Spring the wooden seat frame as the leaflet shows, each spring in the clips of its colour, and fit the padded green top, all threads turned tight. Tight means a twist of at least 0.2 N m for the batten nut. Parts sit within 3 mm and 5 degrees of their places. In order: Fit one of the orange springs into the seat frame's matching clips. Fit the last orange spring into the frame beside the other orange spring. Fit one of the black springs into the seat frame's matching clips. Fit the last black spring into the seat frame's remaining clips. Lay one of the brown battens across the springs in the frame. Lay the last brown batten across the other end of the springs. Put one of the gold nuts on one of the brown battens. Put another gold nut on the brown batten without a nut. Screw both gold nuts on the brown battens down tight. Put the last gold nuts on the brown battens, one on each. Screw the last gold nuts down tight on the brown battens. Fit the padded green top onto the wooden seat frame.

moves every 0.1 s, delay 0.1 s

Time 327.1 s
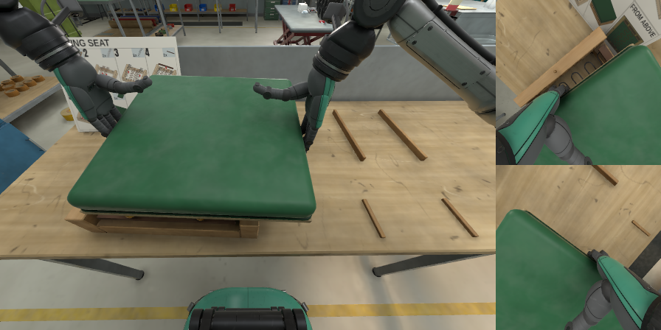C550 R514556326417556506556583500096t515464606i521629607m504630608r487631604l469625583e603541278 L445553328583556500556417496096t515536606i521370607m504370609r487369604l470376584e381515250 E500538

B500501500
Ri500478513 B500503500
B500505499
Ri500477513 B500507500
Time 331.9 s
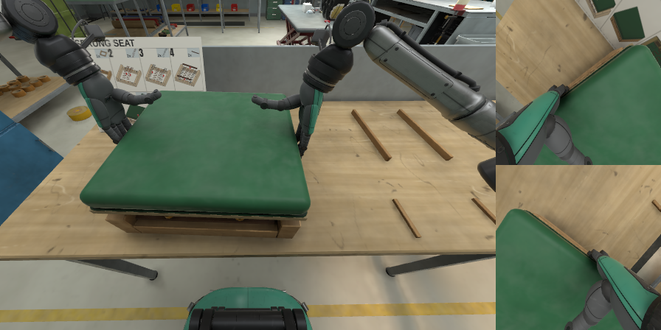C550 R514564329417556501556583493096t515464606i522630607m504630608r488630605l469625583e600545279 L445562332583555495555417503096t515536606i521371607m504370609r487370604l470376584e383516256 E500538

R490500500 L511500499i500521512r500506505
R490504501500499504500i499477513r499495504 L511504500499500498500r500506505
R490502500 Li500521512
hold
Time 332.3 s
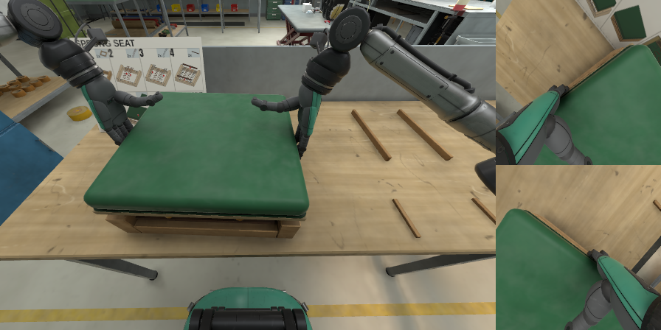C550 R514566330417556501556583493096t515464606i521629607m504630608r488631604l469625583e600545280 L445564332583555495555417503096t515536606i521370606m504370609r487369604l470376584e383516256 E500538

R489498498i500478512r500495503
Ri500479512m500501499
L511496499
R490500498i500479511 Lr500508505
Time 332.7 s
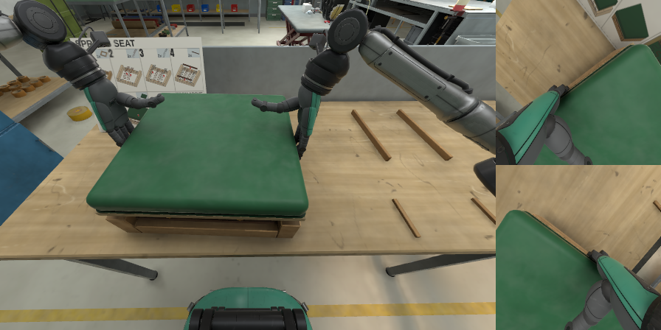C550 R514566331418557501557582493096t515464606i521629608m504630608r487630605l469625583e599545280 L445565332583556495556417504096t515536606i521370606m504370609r487368604l470376584e383516257 E500538

R491502498500499506500r500495502 L511496499500501498500
R493502498i501480511 L508496499
R496503498r500496502 L503497500i500522512r500508505
R504505498i501483510m500503499r500498502 L494500500
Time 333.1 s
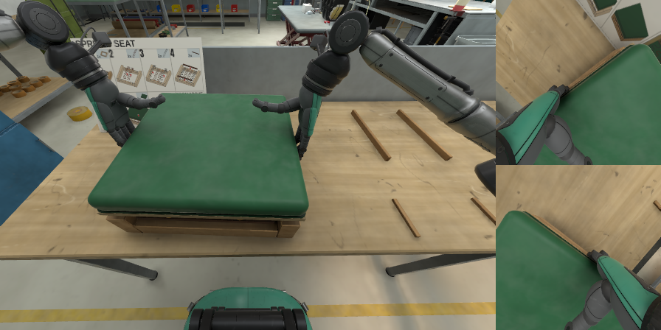C550 R514567331417556501556582493096t515464606i521626609m504628609r487629605l469625583e600546280 L445565333583556495556417504096t515536606i521371607m504370609r488369605l470376584e384516258 E500538

R511506498i501485509r500499501 L487501500r500506503
R513504498i501490506m500507498r500501499 L486499500i499514507m500499499r500503501
R512500499i500496502m500511496r500503498 L488494500i499508504m500495498r500500499
R509491499i500502499m500515494r500504498 L493486500i499505502m500495498r500495497e500494497
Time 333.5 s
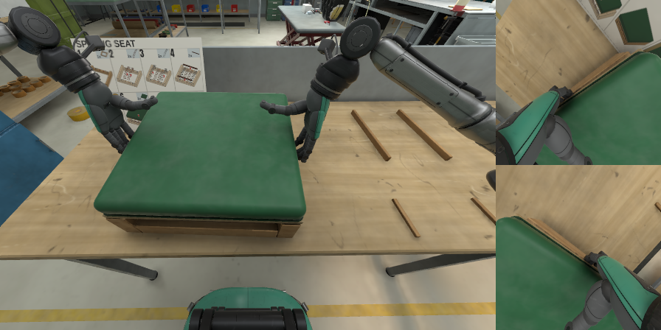C550 R518568330416554500554584494096t515464606i522615616m504621612r487627607l469625583e603547277 L440566333584554494554416503096t515536606i522382615m504373610r488376609l470376584e382518256 E500538

R506484500i500505498m500517493 L499480499i499502500m500499499r500494497
R502485500i499504497m500503498 L502486499i499498498r500495497
Ri499507495m500496501 Li499496497m500501500
Ri499509494m500495502 Li500495497
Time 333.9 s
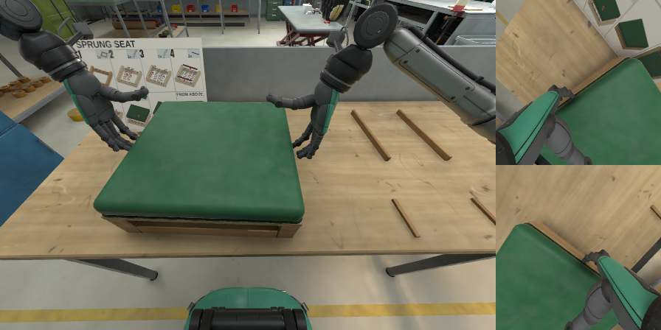C550 R520564330415553500552585494096t515464606i522620614m504636606r487631605l469625583e604545276 L438561333584554495554416503096t515536606i521382614m504369608r488370605l470376584e382516255 E500538

Ri500507495 Li500493496
Rm500499501 Li501492495
Li501494496
R501498500i500501499 L499499500
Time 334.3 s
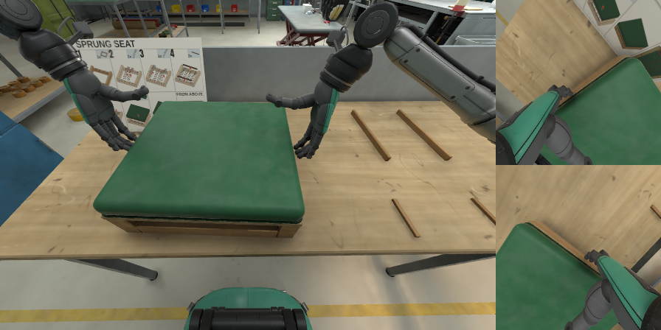C550 R520563330415552500552585494096t515464606i521629607m504631608r487631605l469625583e604545276 L438561333584554495554416503096t515536606i521373609m504370608r488369604l470376584e382516255 E500538

Li500498499
R500498501
L500499500
hold
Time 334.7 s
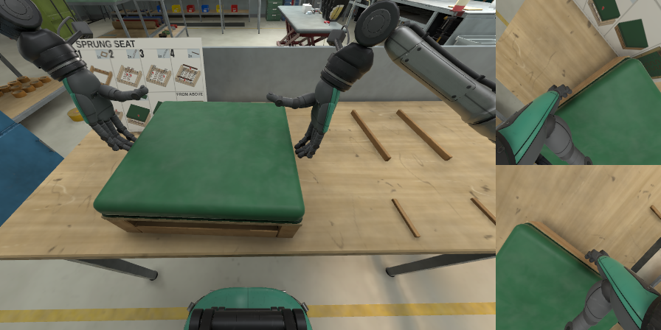C550 R520563331415552500552585494096t515464606i521630607m504631608r487631605l469625583e604545276 L438560333584554495554416503096t515536606i521370607m504370608r488369604l470376584e382516255 E500538

hold
R497498496503501500500 L502502497504500499500
R492496491508501499500 L506506494509501499500
R490496490508500499500 L509506493509501499500
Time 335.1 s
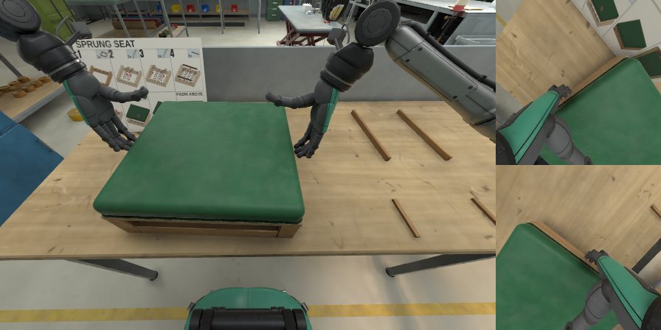C550 R520563330415553502552585496096t515464606i521630607m504631608r487631605l469625583e604545276 L439561332584554496554416500096t515536606i521370607m504370608r488369604l470376584e382517254 E500538

R490497495504500499500 L509502495
R492499500 L508500499
R493500501 L507500501
R495500501i500499501m500498501 L506500500
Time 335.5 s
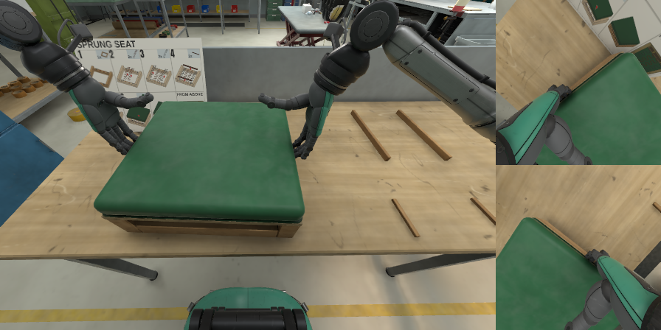C550 R516562328416554506554584500096t515464606i521631606m504633607r487631605l469625583e604545276 L442562331584554499554416495096t515536606i521368606m504368607r488369604l470376584e380519251 E500538

R496500502i500498502m500496502 L505500500i501503502m500503502
R497500503 L504500502m501504503
R498500503501499502500i501496503m501495503r501498500 Li501504503m501505504
R498500504m501494504 L504500503i501505503r500501501
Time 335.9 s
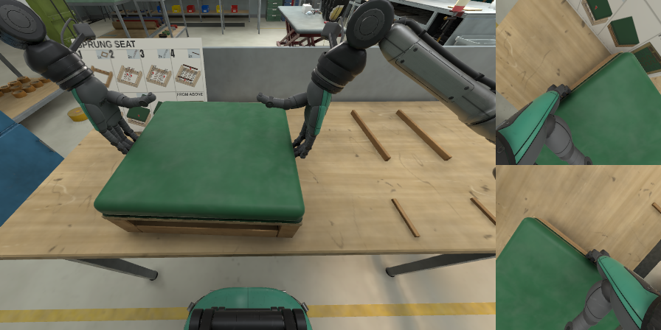C550 R516562329416555505555584500096t515464606i520632605m503633606r487632604l469625583e603545278 L442562332584555499555416495096t515536606i520368605m503367606r487369604l470376584e380518253 E500538

R498500504i502495504m502494504r501498501 L504500503i501505504m501506504
R498501504m502493504 L504501503i501506504m501507504
R497502503i502495504 L504502502r500501501
R497503502m503493504 L504503501m502508505
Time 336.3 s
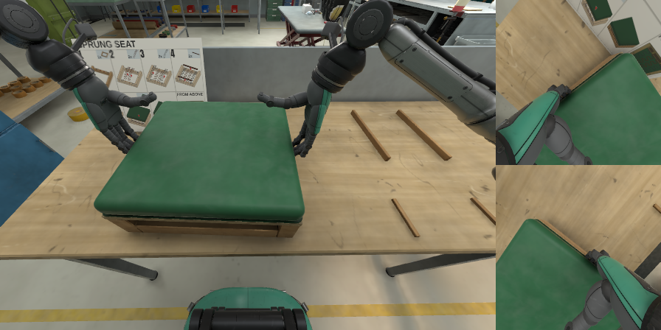C550 R516562330416555505555584500096t515464606i521631606m503632607r488630604l469625583e603545278 L442563333583555499555417495096t515536606i520369606m502367607r487369604l470376584e381518253 E500538

R497502501i502495504m503493504 Li502506505m503508505
hold
Rr500501500 Lm503508505
Ri501495503m502493504 Li502506504
R496501502
R497501504 L506501502500500497500i502506504m503508505
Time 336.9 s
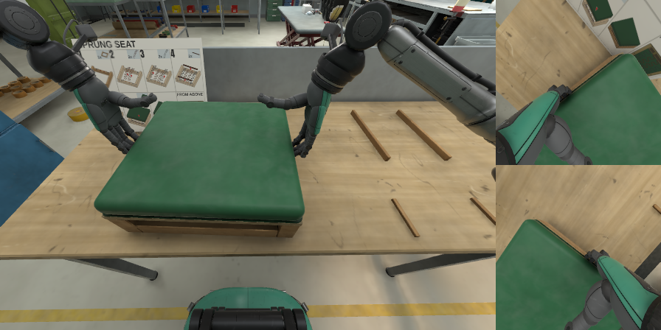C550 R516563330417555506555583500096t515464606i521630607m504631608r488631605l469625583e603545278 L442563333583556500556417495096t515536606i521370607m503369608r487369605l470376584e381518253 E500538

R497500505500498503500m503493504 L506501503
R497500505 L507501503501500496500
R497501504
R497503503 L506503502i502506504m504509505
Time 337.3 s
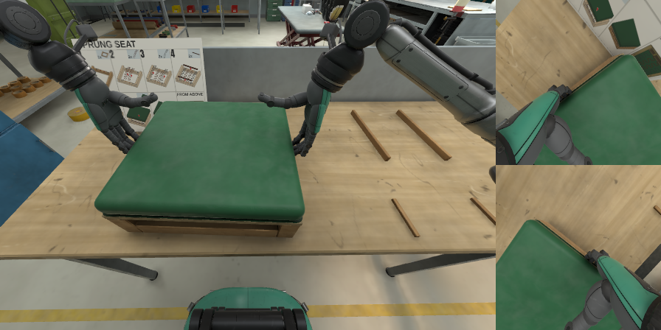C550 R517563331417555504555583500096t515464606i521630607m504631608r488631605l469625583e603545278 L442563333583556501556417496096t515536606i521370607m504369608r487369605l470376584e381518254 E500538

R496503502i501495503
hold
Rm502494504
Ri501496503
R496501501501499503500m501494504
R496501502 Lm502509505
L507502501
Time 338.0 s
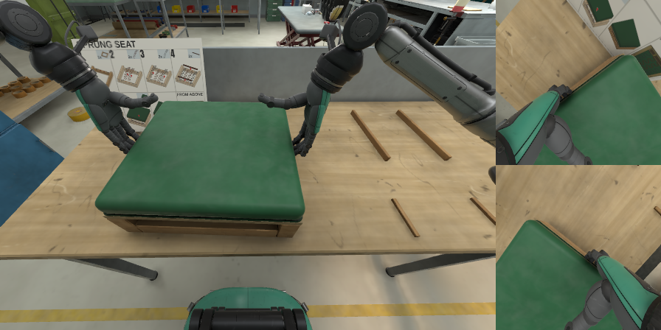C550 R517563331417555504555583501096t515464606i521629607m505630608r488631605l469625583e603545278 L442564333583556501556417496096t515536606i521370607m505369608r487369605l470376584e381518254 E500538

R496501503i501497503m501494504 L507502501500500497500m501509505
R496501503501498503500
R496502503 Lm501509504
R496503502 L506504500
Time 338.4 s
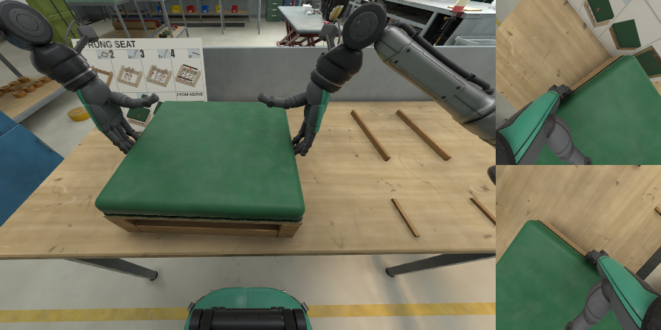C550 R517563332417555504555583501096t515464606i521630607m503631608r488631605l469625583e602545278 L442564333583556501556417497096t515536606i522370607m505369608r487369605l470376584e381518254 E500538

R497504502
Li500505504m500509505
Li500504503
R496501501i501496502 Li499504503m500508505
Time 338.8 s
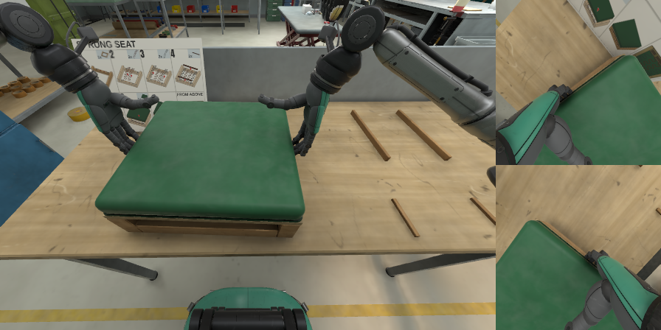C550 R517564332417555504555583502096t515464606i521630607m504630608r488631605l469625583e602546278 L442564333582556501557418496096t515536606i522371607m504370608r487369605l470376584e381518253 E500538

Rm502494503
R496501502
R495501503 L506502501500500496500m500507505
R495501504500499503500
R495500504500498503500 L505503501500499495500
R495501504 L505504501
